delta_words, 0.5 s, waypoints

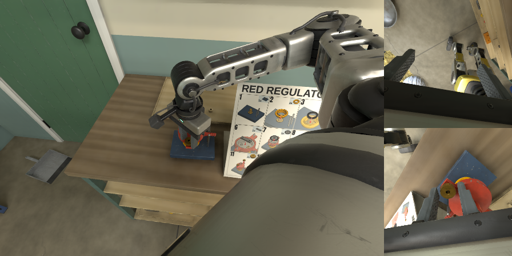R -9 421 298, 0 100 0, -71 0 70, 34. L -375 95 -65, 0 100 0, 76 0 65, 110. Base. Head -41 51. Camera 1343, 0 77 63, 100 0 0

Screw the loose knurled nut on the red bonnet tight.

R right 0 ccw 21 L right 0 B500500500
